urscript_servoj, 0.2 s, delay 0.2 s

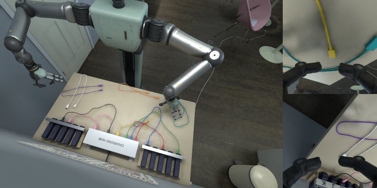R joints 104 83 -110 110 -70 3 -14, 466 -435 138, 19 16 -97, -65 76 0, 26, tips 0 -23 129, 23 101 130, 0 21 130, -23 103 129. L joints 105 72 -139 120 -79 -23 165, 316 493 36, -12 37 -92, -90 -43 -6, 25, tips 0 22 129, 23 -102 130, 0 -20 130, -23 -99 133. Torso joints 771. Base. Camera 768 305 966, -46 -8 -89, -26 96 5
servoj([1.8175, 1.4568, -1.9221, 1.9243, -1.2172, 0.0481, -0.2424]) # right
rq_move(203) # right
set_thumb([0.000, -0.023, 0.129]) # right
set_index([0.023, 0.101, 0.130]) # right
set_middle([0.000, 0.021, 0.130]) # right
set_ring([-0.023, 0.103, 0.129]) # right
servoj([1.8313, 1.2527, -2.4191, 2.0959, -1.3764, -0.3955, 2.8866]) # left
rq_move(204) # left
set_thumb([0.000, 0.022, 0.129]) # left
set_index([0.023, -0.102, 0.130]) # left
set_middle([0.000, -0.020, 0.130]) # left
set_ring([-0.023, -0.099, 0.133]) # left
set_torso([0.771])
set_base([0.000, 0.000, 0.0000])

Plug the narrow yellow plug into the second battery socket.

servoj([1.8214, 1.4575, -1.9195, 1.9254, -1.2231, 0.0501, -0.2412]) # right
rq_move(204) # right
set_index([0.023, 0.103, 0.130]) # right
set_middle([0.000, 0.021, 0.131]) # right
servoj([1.7233, 1.2531, -2.3503, 2.0651, -1.3481, -0.4406, 2.8579]) # left
set_thumb([0.000, 0.023, 0.129]) # left
set_index([0.023, -0.103, 0.129]) # left
set_ring([-0.023, -0.103, 0.129]) # left
set_torso([0.769])
set_base([0.000, 0.000, -0.0001])
